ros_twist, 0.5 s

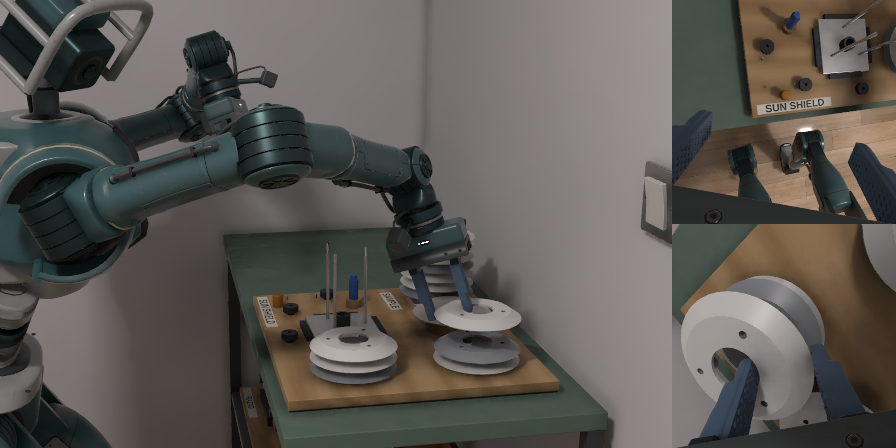R 576 -235 96, 29 -15 -95, -83 45 -33, 43. L 344 110 240, 28 -29 -92, -38 -91 17, 110. Base. Camera 77 -1545 582, 24 94 -25, 97 -24 0

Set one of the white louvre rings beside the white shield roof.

right_twist: {linear: {x: 0.000, y: -0.011, z: 0.009}, angular: {x: 0.00, y: 0.00, z: -0.01}}
right_gripper: {position: 0.028}
left_twist: {linear: {x: 0.000, y: 0.000, z: 0.000}, angular: {x: 0.00, y: 0.00, z: 0.00}}
left_gripper: {position: 0.110}
cmd_vel: {linear: {x: 0.000, y: 0.000}, angular: {z: 0.000}}
